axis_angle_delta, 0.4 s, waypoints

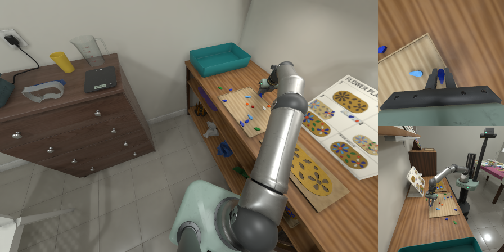R 821 -27 54, 29 11 -95, 35 -94 0, 18. Base. Camera -1 177 640, 52 21 -82, 38 -93 0

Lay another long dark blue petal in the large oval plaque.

position: -13.9 -5.1 2.4; rotation: 0.02 0.03 1.00 19.6; gripper: 1.4
base: 0.0 0.0 0.0
